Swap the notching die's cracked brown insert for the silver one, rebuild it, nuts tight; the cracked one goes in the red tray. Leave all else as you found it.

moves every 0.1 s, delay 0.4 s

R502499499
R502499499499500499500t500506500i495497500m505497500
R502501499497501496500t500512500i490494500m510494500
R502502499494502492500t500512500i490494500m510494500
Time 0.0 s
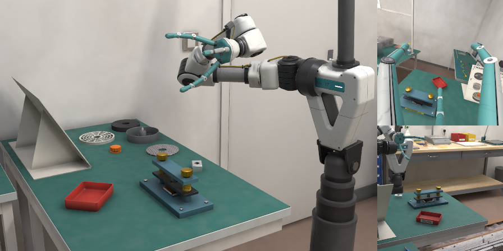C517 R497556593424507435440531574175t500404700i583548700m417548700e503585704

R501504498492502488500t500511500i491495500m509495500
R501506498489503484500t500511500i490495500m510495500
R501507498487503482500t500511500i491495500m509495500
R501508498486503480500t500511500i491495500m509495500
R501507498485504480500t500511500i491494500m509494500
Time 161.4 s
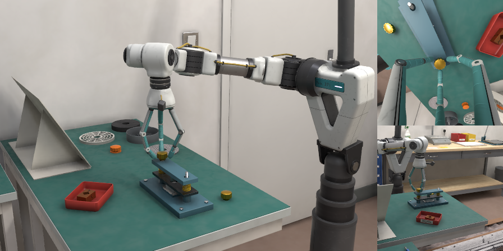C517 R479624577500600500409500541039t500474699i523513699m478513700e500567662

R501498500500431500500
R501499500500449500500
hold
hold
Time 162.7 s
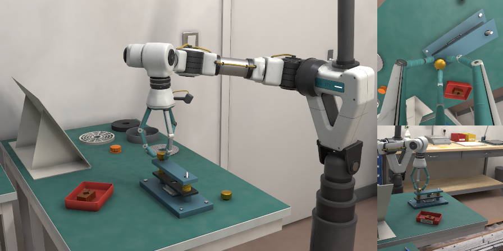C517 R479623577500600500447500415034t500477699i521512699m480512700e500568662

R502499499500530500500t500507498i493496498m509493497
R501499500500541500500t500513496i487493496m515489495
R501499500500554501500t500511497i488495497m513490496e500498500
R502499500500564501500t500511497i486495496m514489495
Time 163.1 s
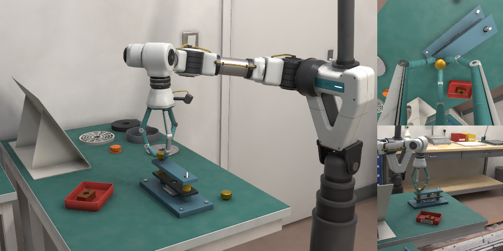C517 R479623577500600500441500419029t500480700i519511699m483511700e500568662

R502498499500570501500t500512496i485495495m514489494
R501499499500573500500
R501499499500575500500
R501498500500575500500
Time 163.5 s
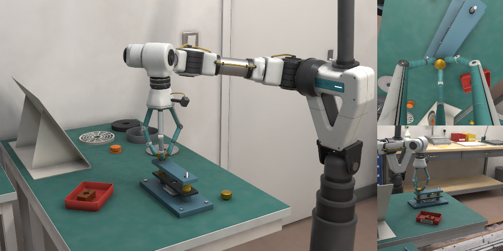C517 R479624577500600500410500456027t500480699i518509699m484511700e500568662

R501498500500575500500t500513496i485494495m516488494
R501498500500575500500t500512497i486495496m515488495e501497503
R501498500500575501500
R501498500500576501500
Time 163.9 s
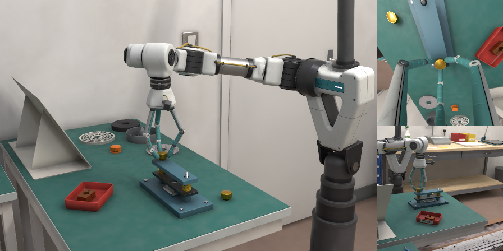C517 R479624577500600500406500533027t500481699i518510699m483511700e500567662

R502499500500576501500
R501499500500575500500
R501499500500575500500
R501499500500575500500
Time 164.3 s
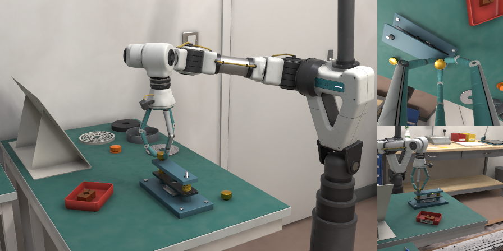C517 R479624577500600500460500592027t500480699i517510699m483510700e500566662

R502499500500575500500
R502499500500575500500
R502499500500575500500
R502499500500575500500e500496499
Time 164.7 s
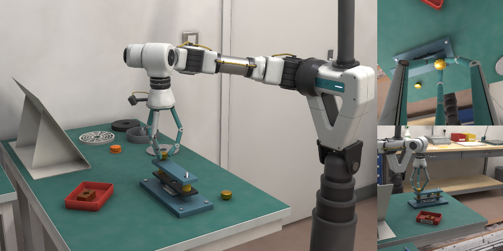C517 R479624577500600500540500592027t500481699i517510699m483510700e500566663

R502498500500575500500
R502498500501575500500
R502499500501575500500
R502499500500576500500
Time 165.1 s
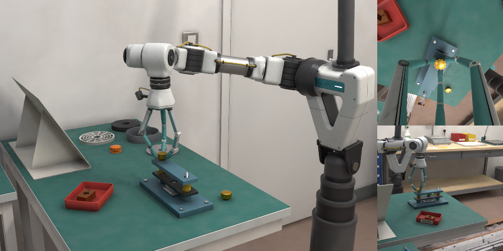C517 R479624577500600500590500543027t500481699i517510699m483510700e500566663

R502499500500576500500
R502499500500575500500
R502499499500575500500
R502499499500571500500
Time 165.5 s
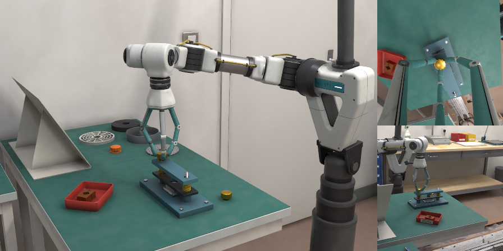C517 R479624577500600500589500454027t500481699i517510699m483510700e501564663

R502499500500552500500
R501499500500530500500
hold
hold
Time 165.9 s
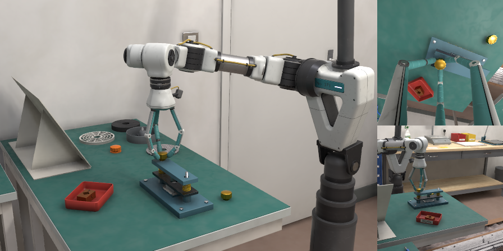C517 R479624577500600500527500404027t500481699i517510699m483510700e501564663

hold
hold
R502498499500498500500t500506498i492497498m508494497
R502498499500493500500t500501500i499500500m500500501
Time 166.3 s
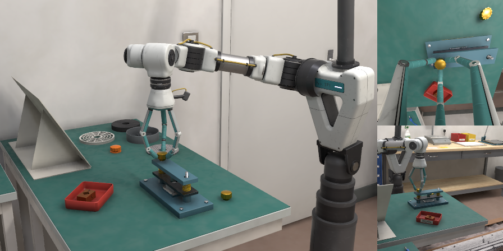C517 R479624577500600500492500400027t500481699i517510699m483510700e501563663

R502499499500483500500t500499500i501500500m499500500
R502499500500472500500t500499500i501501500m499501500
R501499500500456500500t500498500i502501500m499501500
R501499500500443500500t500498500i503502500m498502500
R501499500500434501500t500496500i503502500m495502499e500501500
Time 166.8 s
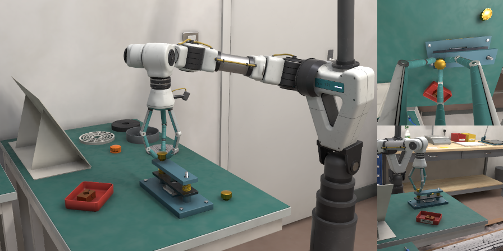C517 R479624577500600500495500400029t500479700i518510699m482511701e501563663

R502498500500430501500m496502499
R502498500500428501500i501501500m498501499
R502498500500428500500t500499500
R501499499501428500500
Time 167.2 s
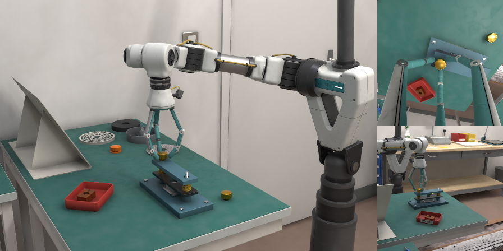C517 R479624577500600500541500409034t500477700i521512699m480512700e501564663

R501499499500428500500
R502499500500427501500
R502499500500427500500
R502499501500427500500
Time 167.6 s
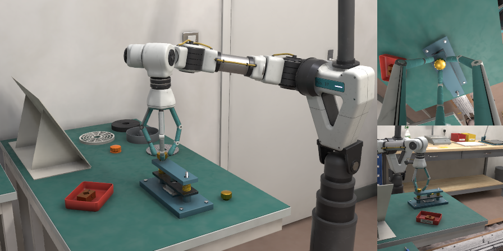C517 R479624577500600500590500456040t500474700i522513699m477514699e501564663

R502498500500428500500
R501498500500428500500
R501498500500427501500
R501499500500427501500e500500501
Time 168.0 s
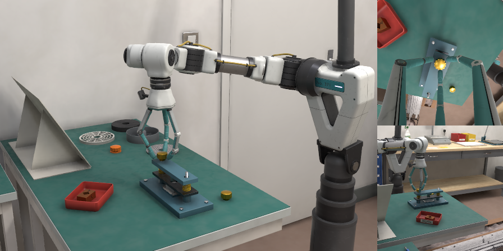C517 R479624577500600500591500542040t500474700i522513699m477514699e501565663

R502499499500427500500
R502499500500428500500
R502499500500428500500
R501499500500428500500
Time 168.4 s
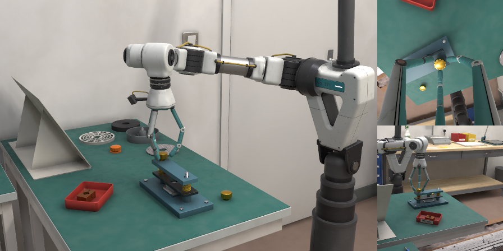C517 R479624577500600500543500590040t500474700i522513699m477514699e500566662

R501498500500427500500
R501498500500427500500
R502499499500427500500
R502499500500427500500
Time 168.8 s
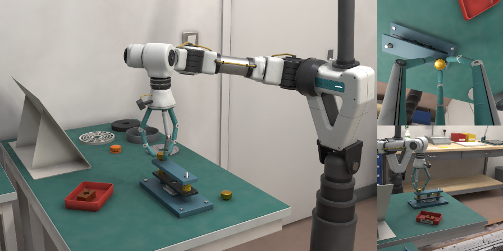C517 R479624577500600500466500594040t500474700i522513699m477514699e500566663

R502499500500428500500
R502499500500428500500
R502499500500428500500
R501499500500427500500
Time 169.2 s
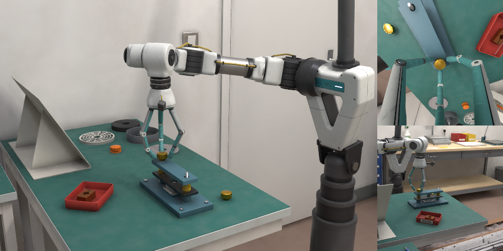C517 R479624577500600500405500532040t500474700i522513699m477514699e500567662

R501498500500431500500
R501498500500449500500e500499499
hold
hold
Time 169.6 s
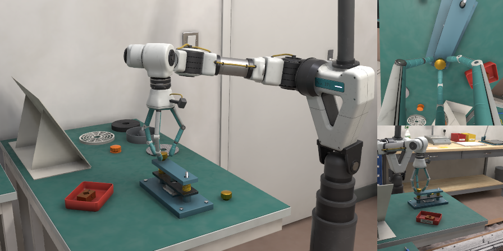C517 R479624577500600500411500455040t500474700i522513699m477514699e500568662

hold
hold
hold
Rt500505500i496497500m504497500
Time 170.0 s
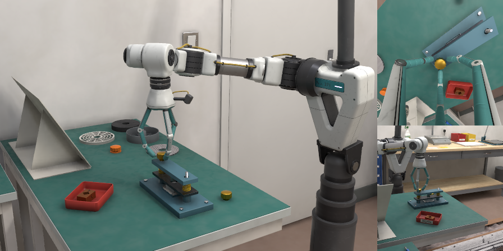C517 R479624577500600500445500416040t500474700i522513699m477514699e500568663

R502499499500502500500
R502499499500505500500t500505500i496497500
R502499500500508500500t500505500i496498500m504498500
R502499500500513500500t500501500i496498500m504498500
R501499500500520501500t500501500i499500500m501500500
